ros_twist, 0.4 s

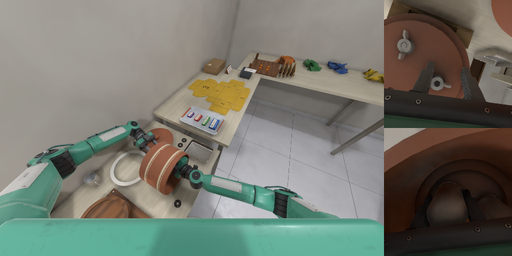R 492 138 125, 64 76 -10, -46 27 -85, 49. L 542 208 102, -51 -75 -42, 86 -49 -18, 46. Base. Head 0 48. Camera 134 2 768, 67 0 -75, 0 -100 0

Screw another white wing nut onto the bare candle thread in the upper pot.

right_twist: {linear: {x: 0.000, y: 0.000, z: 0.000}, angular: {x: 0.00, y: 0.00, z: 0.00}}
right_gripper: {position: 0.039}
left_twist: {linear: {x: 0.060, y: -0.039, z: 0.017}, angular: {x: -0.02, y: -0.07, z: -0.01}}
left_gripper: {position: 0.046}
cmd_vel: {linear: {x: 0.000, y: 0.000}, angular: {z: 0.000}}
head: {pan: 0.00, tilt: 0.00}
